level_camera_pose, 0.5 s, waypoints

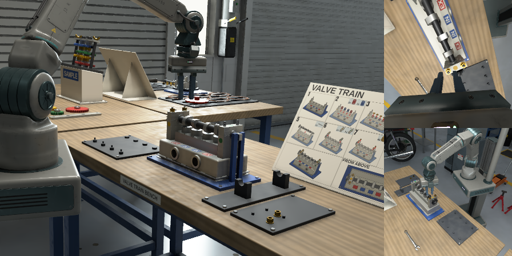R -9 216 1476, 0 100 1, -95 0 -31, 23. Base. Camera 1244, 1 21 98, 100 -4 0
R498554619500600501405500469023 B500500500

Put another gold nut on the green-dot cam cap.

R509549596500600501411500455029
